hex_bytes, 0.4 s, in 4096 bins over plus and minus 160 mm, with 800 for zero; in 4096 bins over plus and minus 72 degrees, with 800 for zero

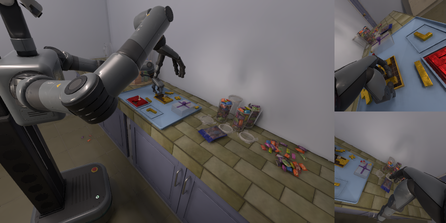R 19 226 664, 1 100 0, 90 -1 44, 96, tips 17 -11 123, 29 104 124, 6 105 125, -18 105 121. L -36 551 1110, 0 100 1, -81 -1 58, 4, tips 17 -31 108, 25 -58 109, 6 -45 63, -14 -43 57. Base. Camera 1345, 4 54 84, 100 -8 0

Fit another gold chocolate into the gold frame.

8008008008008008000008008008008008008008008008008008008007FA80780C802802805FFF800800800800800800800800800800800800800800800
